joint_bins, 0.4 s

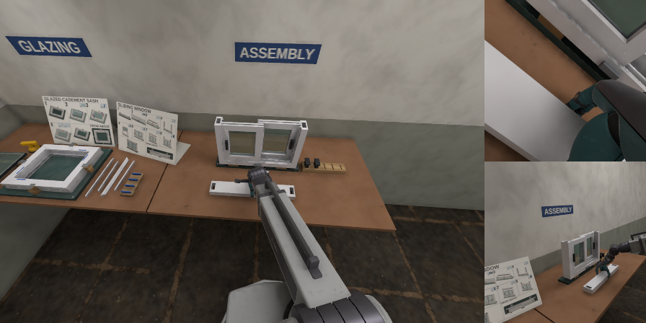R joints -18 73 42 -10 -47 23, 599 172 27, -17 0 -99, 99 1 -17, 74, tips 15 4 122, 24 93 122, 6 93 123, -9 31 78, -19 33 71. Torso joints 695. Base. Head 5 48. Camera 32 178 873, 67 6 -74, 9 -100 0

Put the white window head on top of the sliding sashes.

128 128 128 128 128 128 187 128 126 128 128 125 128 128 122 128 128 128 128 128 128 128 128 128 128 128 128 128
